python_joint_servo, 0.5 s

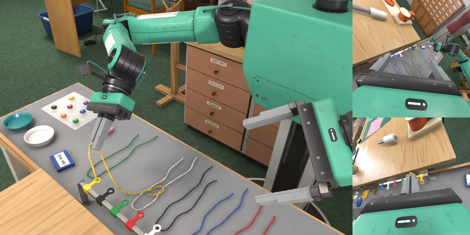R joints 63 65 -61 128 -132 58 69, 598 -235 983, 74 31 -60, 12 -93 -34, 3. L joints 57 43 -27 129 -100 76 39, 523 115 1128, 46 -74 -50, -63 -67 40, 110. Torso joints 565. Camera 848 254 1453, -58 -55 -60, -70 72 1
right.servo_j([1.095, 1.131, -1.068, 2.235, -2.297, 1.010, 1.206])
right.gripper.move(0.003)
left.servo_j([0.987, 0.748, -0.473, 2.245, -1.754, 1.320, 0.680])
left.gripper.move(0.110)
torso.move(0.565)

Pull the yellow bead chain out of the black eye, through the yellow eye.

right.servo_j([1.081, 1.139, -1.112, 2.235, -2.347, 0.971, 1.232])
right.gripper.move(0.000)
